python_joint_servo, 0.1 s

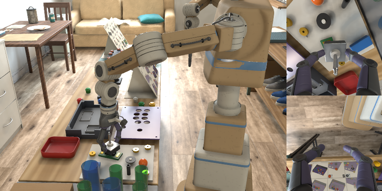R joints 114 68 -129 139 -72 -7 59, 239 -372 162, 0 0 -100, -13 99 0, 46, tips 0 -32 146, 0 31 147. L joints 92 44 -125 74 -58 10 12, 424 427 79, 0 0 -100, 35 94 0, 47, tips 0 34 145, 0 -29 146. Torso joints 582. Base. Camera 14 1327 749, 26 -87 -43, -96 -28 -2
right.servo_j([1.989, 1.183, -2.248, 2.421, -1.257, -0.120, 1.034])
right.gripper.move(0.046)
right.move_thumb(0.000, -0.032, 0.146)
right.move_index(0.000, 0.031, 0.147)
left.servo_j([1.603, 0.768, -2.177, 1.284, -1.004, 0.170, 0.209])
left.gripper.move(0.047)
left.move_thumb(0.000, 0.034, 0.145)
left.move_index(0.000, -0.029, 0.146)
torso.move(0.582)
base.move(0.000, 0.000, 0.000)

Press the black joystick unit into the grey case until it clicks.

right.servo_j([1.990, 1.184, -2.248, 2.422, -1.257, -0.120, 1.033])
left.servo_j([1.611, 0.724, -2.164, 1.300, -1.022, 0.165, 0.115])
left.gripper.move(0.032)
left.move_thumb(0.000, 0.001, 0.133)
left.move_index(0.000, 0.018, 0.122)
